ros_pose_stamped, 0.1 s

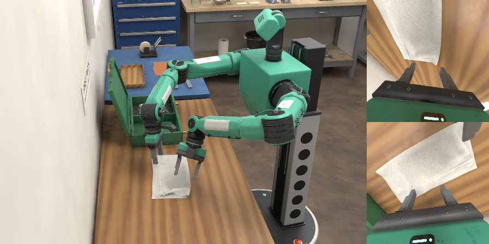R 637 171 80, -9 9 -99, 48 88 3, 65. L 559 326 78, 36 29 -89, -86 48 -18, 65. Base. Camera 912 1648 1064, -22 -85 -48, -97 26 -1
right_pose: {position: {x: 0.6369, y: 0.1709, z: 0.0802}, orientation: {x: -0.247, y: -0.967, z: -0.032, w: 0.056}}
right_gripper: {position: 0.0649}
left_pose: {position: {x: 0.5587, y: 0.3261, z: 0.0780}, orientation: {x: -0.508, y: 0.828, z: 0.033, w: 0.235}}
left_gripper: {position: 0.0650}
base: {forward: 0.0000, left: 0.0000, turn_left: 0.000}

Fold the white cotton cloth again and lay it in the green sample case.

right_pose: {position: {x: 0.6389, y: 0.1795, z: 0.0811}, orientation: {x: -0.200, y: -0.978, z: -0.024, w: 0.050}}
left_pose: {position: {x: 0.5506, y: 0.3232, z: 0.0777}, orientation: {x: -0.379, y: 0.895, z: 0.020, w: 0.235}}
base: {forward: -0.0001, left: -0.0001, turn_left: 0.000}
